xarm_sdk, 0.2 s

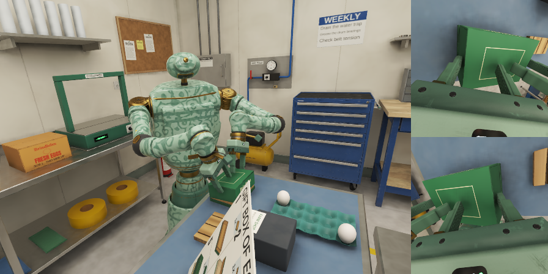R 578 14 83, -9 40 -91, 61 -70 -37, 66. L 506 102 81, 36 -22 -91, 50 -78 38, 67. Base. Camera 1261 -249 501, -91 27 -31, 30 95 -6
right.set_servo_cartesian([577.8, 13.7, 83.3, -157.9, -10.6, 37.0])
right.set_gripper_position(510)
left.set_servo_cartesian([506.3, 101.8, 80.5, 157.0, -9.9, 36.7])
left.set_gripper_position(515)
base.move(0.0, 0.0, 0.0)

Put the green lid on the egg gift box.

right.set_servo_cartesian([577.2, 14.4, 77.7, -157.5, -10.7, 36.9])
right.set_gripper_position(508)
left.set_servo_cartesian([506.0, 100.6, 74.9, 157.2, -10.6, 36.2])
left.set_gripper_position(513)
base.move(0.0, -0.1, 0.0)
